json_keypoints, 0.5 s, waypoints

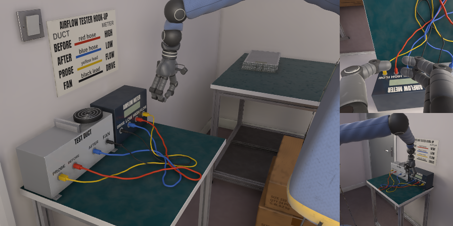R 828 -219 185, 8 7 -99, -14 99 6, 23, tips 0 -23 158, 15 22 160, -15 22 160. Camera 16 696 685, 59 -69 -42, -76 -65 1
{"arm": {"points": [818.1, -228.3, 304.7, 831.1, -240.5, 184.2, 825.0, -198.3, 186.8], "thumb": [0.0, -23.5, 158.5], "index": [15.2, 21.8, 160.4], "middle": [-15.2, 21.7, 160.0]}}

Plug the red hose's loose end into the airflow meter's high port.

{"done": true}
